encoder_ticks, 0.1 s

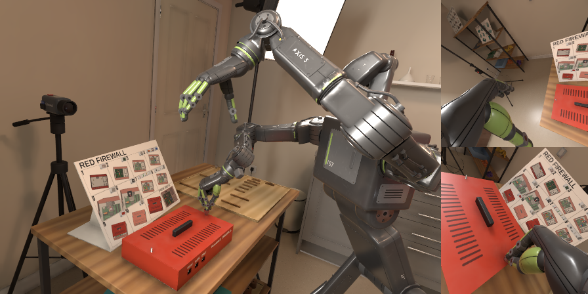R joints 73 42 -89 114 37 -84 88, 493 -153 108, 0 -1 -100, 98 -21 0, 0, tips 13 42 125, 23 47 125, 6 50 125, -10 42 60, -22 40 54. L joints 110 23 -68 72 71 -99 45, 579 122 478, 0 0 -100, -100 0 0, 96, tips 15 12 123, 21 -106 124, 4 -106 125, -13 -107 122, -28 -104 102. Torso joints 441. Base. Camera 709 723 568, -25 -93 -25, -97 23 11
2883,2529,1040,3350,2474,1092,3048,0,13,42,125,23,47,125,6,50,125,-10,42,60,-22,40,54,3304,2310,1271,2868,2851,920,2555,96,15,12,123,21,-106,124,4,-106,125,-13,-107,122,-28,-104,102,441,0,0,2048

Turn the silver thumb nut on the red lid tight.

2917,2620,1003,3349,2551,1356,2741,0,15,50,123,23,47,124,6,47,124,-10,42,61,-21,40,55,3304,2310,1271,2867,2851,921,2554,96,15,12,123,21,-106,124,4,-106,125,-13,-107,122,-28,-104,102,441,0,0,2048
